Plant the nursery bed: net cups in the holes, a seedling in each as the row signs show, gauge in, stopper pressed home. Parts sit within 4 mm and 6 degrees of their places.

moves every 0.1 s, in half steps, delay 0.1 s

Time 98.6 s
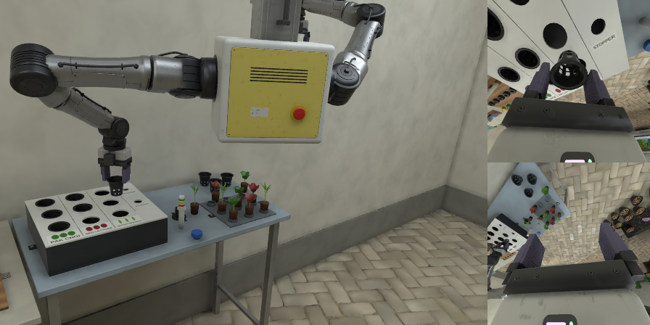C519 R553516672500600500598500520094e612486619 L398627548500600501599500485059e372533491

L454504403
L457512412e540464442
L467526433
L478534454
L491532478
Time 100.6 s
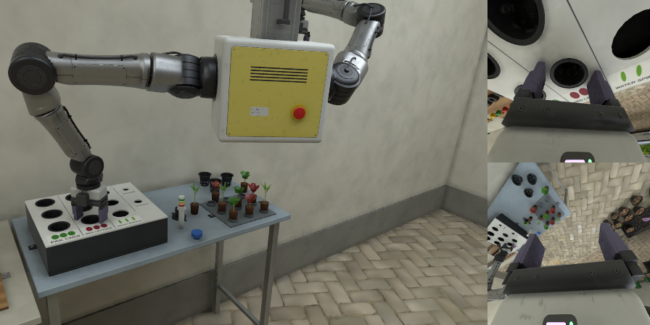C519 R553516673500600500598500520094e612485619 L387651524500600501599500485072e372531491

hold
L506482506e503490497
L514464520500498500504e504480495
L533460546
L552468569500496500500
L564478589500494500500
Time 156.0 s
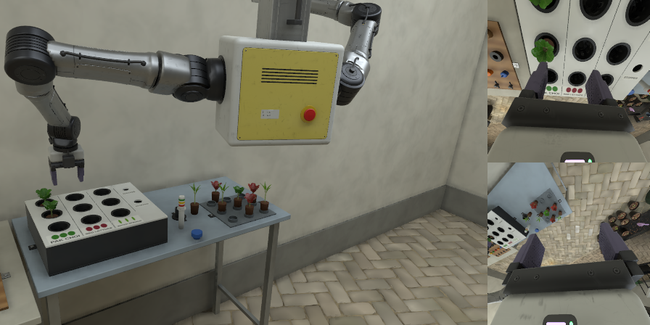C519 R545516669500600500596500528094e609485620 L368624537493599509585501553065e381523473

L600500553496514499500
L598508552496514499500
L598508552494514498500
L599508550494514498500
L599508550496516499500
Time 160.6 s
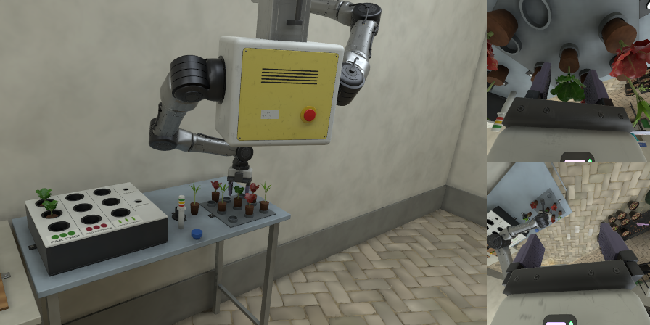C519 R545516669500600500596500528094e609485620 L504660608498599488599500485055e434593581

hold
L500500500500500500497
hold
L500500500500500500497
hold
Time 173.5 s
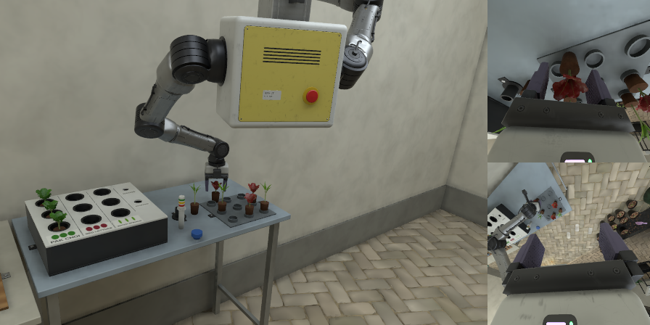C519 R545503669500600500596500528094e609473620 L480661622500600500599500511059e423580575

L500500500500500500497
L500500500
L500500500500500500497
hold
L500500500500500500497
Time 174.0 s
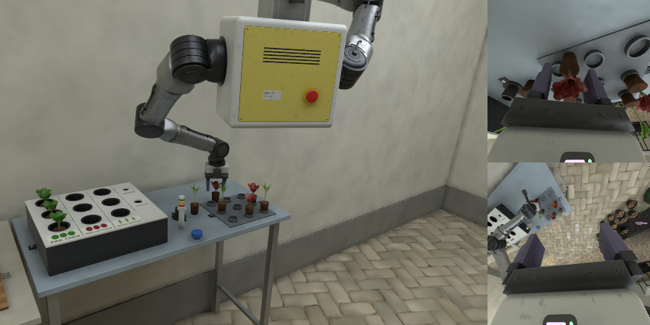C519 R545503669500600500596500528094e609473620 L481661622500600500599500511053e423580575

hold
L500500500500500500497
hold
hold
L500500500500500500497
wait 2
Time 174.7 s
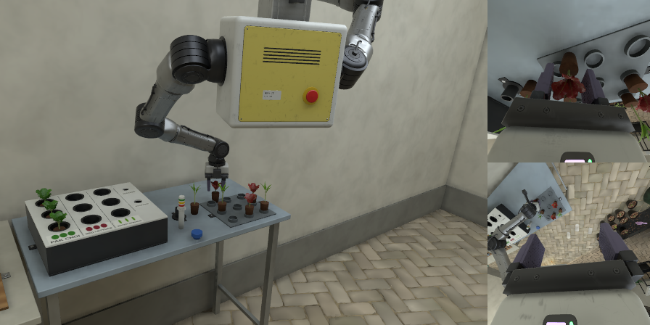C519 R545503669500600500596500528094e609473620 L481661622500600500599500511046e423580575

L500500500500500500497
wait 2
L500500500500500500497
L500496500500500500496
L498476499500500500509e487486506
L492454497500500500497e475474506
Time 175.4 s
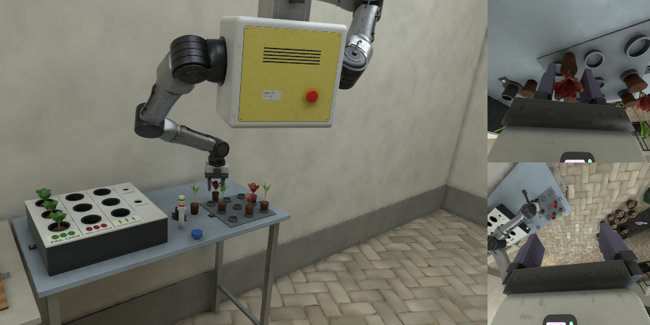C519 R545503669500600500596500528094e609473620 L481660622500600500599500511041e423580575

L471436487e451466495
L447430475e431460480
L425438465e419458465
L415450459e417460453
L410462455e420464444
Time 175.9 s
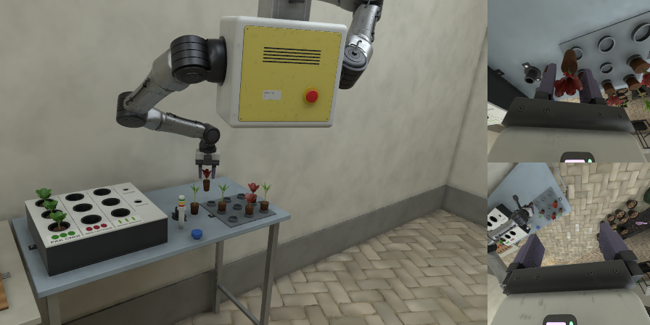C519 R545503669500600500596500528094e609473620 L469645616500600500599500511040e409571572

L406470454e424462439
L404474455499500502500
L402478454
L402482452
L402486452
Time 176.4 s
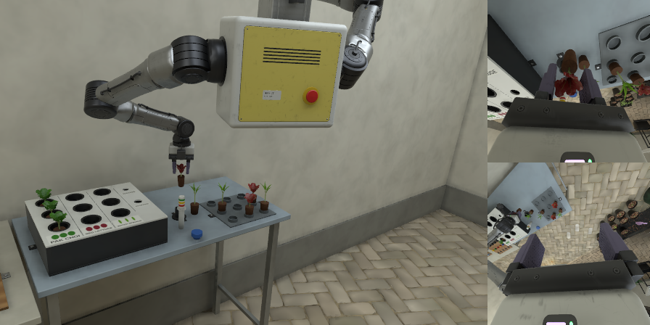C519 R545503669500600500596500528094e609473620 L444637604499600500599501511039e389561555

L402488452
L402488452e457456425
L400488452e462452427
L402486452499500502500
L402486452
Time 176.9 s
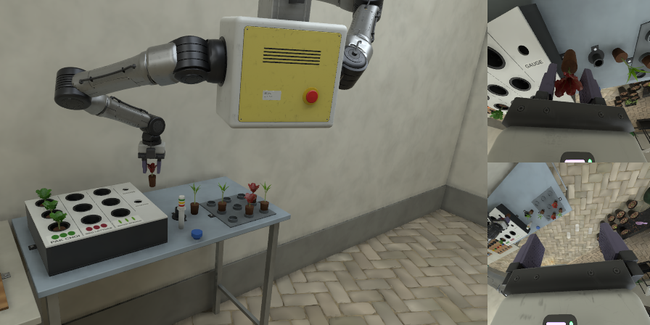C519 R545503669500600500596500528094e609473620 L418634591499600500599501511039e377550535

L402488452
L402488452
L402488452
L402486452
L402488452
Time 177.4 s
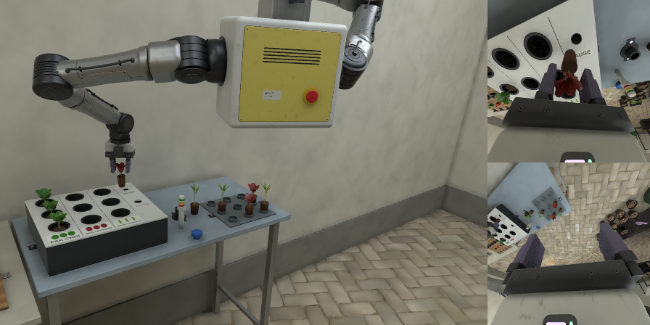C519 R545503669500600500596500528094e609473620 L392630578498600500599502511039e372540515

L402490452501500503500
L402492452
L407496456
L418502462
L436510471
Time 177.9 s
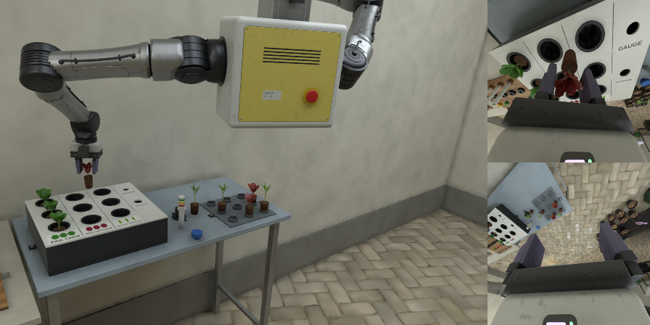C519 R545503669500600500596500528094e609473620 L368628566498600501599502511039e372532502

L453516477
L473518486
L489518494
hold
hold
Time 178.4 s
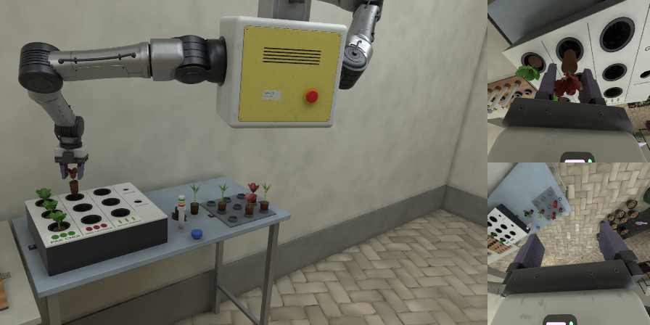C519 R545503669500600500596500528094e609473620 L359632562498600500599502511039e372532501

hold
hold
hold
L499520502493500502500
L499542502489500502500
L501560503491500501500e500532547
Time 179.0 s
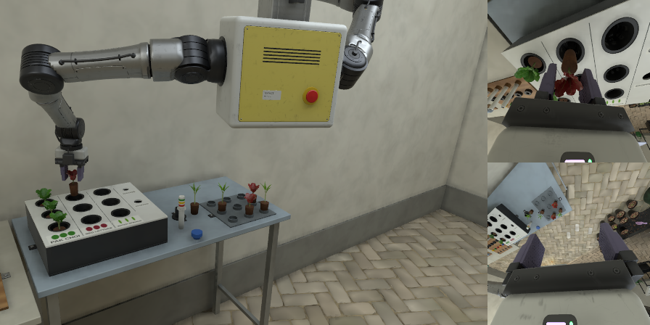C519 R545503669500600500596500528094e609473620 L359635562497600497599504511039e372534502

L500564500
L498556499
L501544498500500500525
L500522500
hold
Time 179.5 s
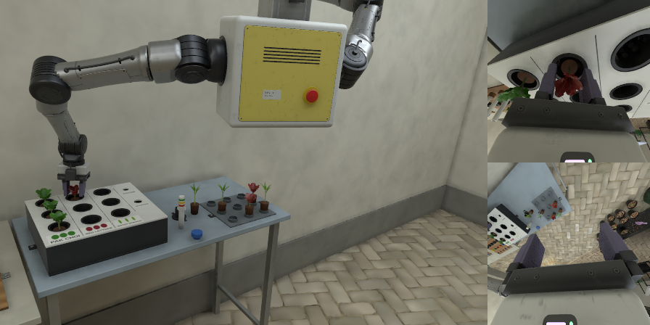C519 R545503669500600500596500528094e609473620 L359649562497600495599504511040e372541511

hold
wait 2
L500500500
hold
hold
L500476500
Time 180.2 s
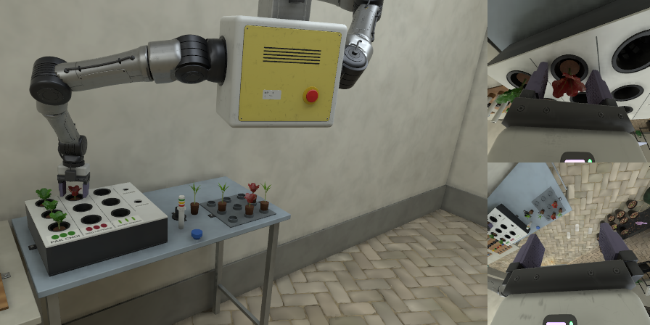C519 R545503669500600500596500528094e609473620 L359649562497600495599504511064e373542512

L504448501
L511418504
L524406509500498500503
L551412518
L573430528500496500500
